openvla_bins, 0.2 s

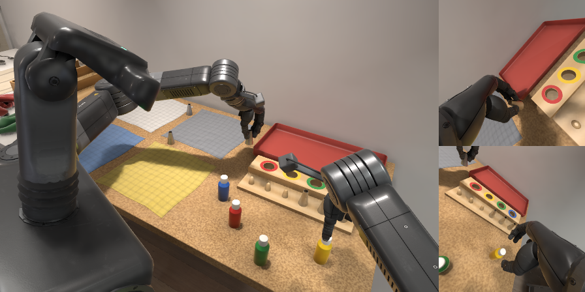R 223 155 606, -3 82 56, 54 -46 70, 49, tips 15 15 125, 24 79 125, 6 79 125, -10 40 66, -21 39 60. L 92 -37 907, -3 82 56, -73 36 -58, 8, tips 15 -34 124, 24 -57 125, 6 -58 126, -10 -43 56, -22 -42 51. Base. Camera 1380, 3 -83 -56

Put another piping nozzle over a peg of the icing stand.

128 128 128 128 128 128 132 128 128 128 128 128 128 128 128 128 128 128 128 128 128 128 141 142 106 127 134 132 0 128 128 128 128 128 128 128 128 128 128 128 128 128 128 128 128 128 128
